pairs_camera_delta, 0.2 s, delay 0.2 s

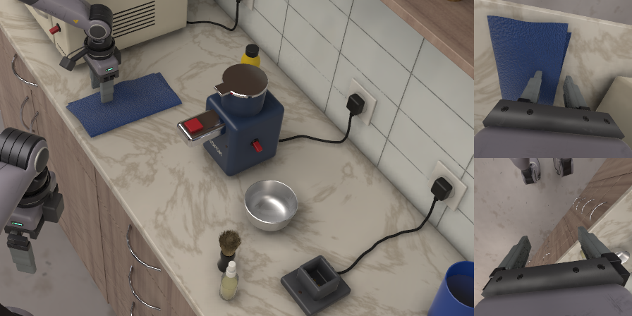R -316 128 1155, -9 65 76, 19 -74 65, 94. L -326 -164 1752, -10 65 76, -52 -68 51, 44. Camera 1277, 9 -65 -76

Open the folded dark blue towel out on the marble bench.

R: position x=+0 y=+0 z=+0 | L: position x=+0 y=+6 z=+8 rotation rx=+0.1 ry=+0.0 rz=-0.1
